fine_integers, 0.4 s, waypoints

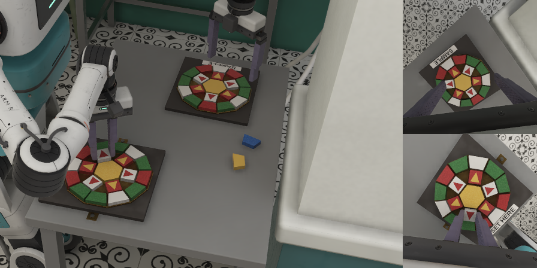R 283 -139 887, 0 0 -100, -86 -51 0, 30. L 529 201 949, 0 0 -100, 87 -50 0, 128. Base. Camera 617 -1110 1896, -8 73 -68, 98 18 8
28318,-13936,88712,27267,-15578,-38,2977,52887,20055,94858,-27168,-15675,-5,12783,0,0,0

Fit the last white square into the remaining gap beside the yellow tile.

28383,-13901,87985,27289,-15591,-19,1998,52897,20072,94840,-27167,-15679,-5,12783,-3,1,0
